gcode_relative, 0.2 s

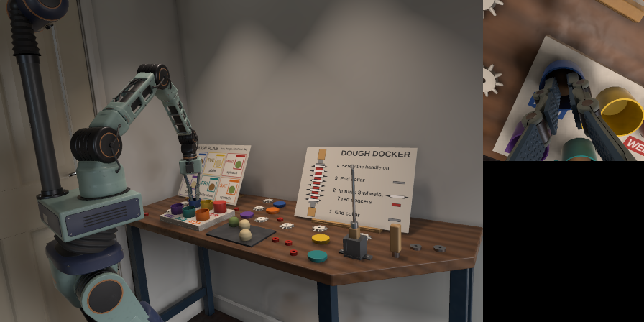R 507 261 64, 1 1 -100, 77 -64 0, 13. Base. Camera -298 -1020 472, 65 74 -17, 74 -66 -8

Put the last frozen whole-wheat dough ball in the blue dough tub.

G91 G1 X-0.4 Y-0.2 Z7.6
